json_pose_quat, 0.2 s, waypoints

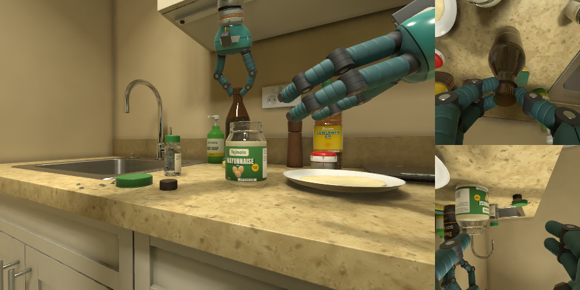R 459 58 129, 18 90 -40, -98 19 0, 90, tips 0 -54 145, 12 53 147, -12 53 147. L 675 250 222, 40 7 -92, -16 99 1, 15, tips 0 15 145, 12 -18 146, -12 -17 146. Camera 178 42 86, 88 47 -1, 47 -88 0
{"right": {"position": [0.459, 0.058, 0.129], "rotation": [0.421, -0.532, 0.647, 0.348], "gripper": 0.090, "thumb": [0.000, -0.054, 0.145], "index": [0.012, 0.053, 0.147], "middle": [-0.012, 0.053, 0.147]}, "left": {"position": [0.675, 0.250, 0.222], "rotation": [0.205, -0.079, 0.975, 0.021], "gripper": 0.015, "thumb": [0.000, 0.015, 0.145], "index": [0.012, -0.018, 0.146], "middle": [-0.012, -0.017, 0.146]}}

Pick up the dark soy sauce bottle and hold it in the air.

{"right": {"position": [0.459, 0.059, 0.129], "rotation": [0.422, -0.532, 0.647, 0.347], "middle": [-0.012, 0.054, 0.146]}, "left": {"position": [0.634, 0.274, 0.243], "rotation": [0.201, -0.067, 0.977, 0.017], "gripper": 0.001, "thumb": [0.000, -0.012, 0.130], "index": [0.012, 0.004, 0.137], "middle": [-0.012, 0.005, 0.137]}}
